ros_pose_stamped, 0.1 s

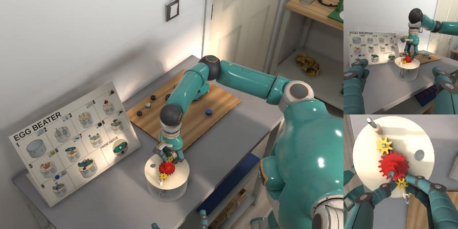R 491 -94 118, 0 -3 -100, 81 -58 2, 17, tips 0 -17 145, 12 17 146, -12 17 147. L 453 196 197, 36 -93 -7, -93 -37 0, 126, tips 0 75 145, 12 -74 147, -12 -74 147. Base. Camera 457 701 1170, 3 -69 -72, -100 -4 0
right_pose: {position: {x: 0.4912, y: -0.0938, z: 0.1180}, orientation: {x: 0.889, y: 0.458, z: -0.005, w: 0.013}}
right_gripper: {position: 0.0171}
right_thumb: {thumb_x: 0.0000, thumb_y: -0.0167, thumb_z: 0.1451}
right_index: {index_x: 0.0115, index_y: 0.0174, index_z: 0.1459}
right_middle: {middle_x: -0.0115, middle_y: 0.0175, middle_z: 0.1466}
left_pose: {position: {x: 0.4534, y: 0.1961, z: 0.1973}, orientation: {x: 0.604, y: -0.413, z: 0.564, w: 0.384}}
left_gripper: {position: 0.1261}
left_thumb: {thumb_x: 0.0000, thumb_y: 0.0751, thumb_z: 0.1454}
left_index: {index_x: 0.0115, index_y: -0.0741, index_z: 0.1465}
left_middle: {middle_x: -0.0115, middle_y: -0.0741, middle_z: 0.1465}
base: {forward: 0.0000, left: 0.0000, turn_left: 0.000}

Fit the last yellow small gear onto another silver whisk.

right_pose: {position: {x: 0.4912, y: -0.0937, z: 0.1178}, orientation: {x: 0.888, y: 0.459, z: -0.005, w: 0.013}}
right_gripper: {position: 0.0023}
right_thumb: {thumb_x: 0.0000, thumb_y: -0.0127, thumb_z: 0.1431}
right_index: {index_x: 0.0115, index_y: 0.0144, index_z: 0.1449}
right_middle: {middle_x: -0.0115, middle_y: 0.0135, middle_z: 0.1446}
left_pose: {position: {x: 0.4535, y: 0.1961, z: 0.1972}, orientation: {x: 0.604, y: -0.413, z: 0.564, w: 0.384}}
base: {forward: 0.0000, left: -0.0001, turn_left: 0.000}
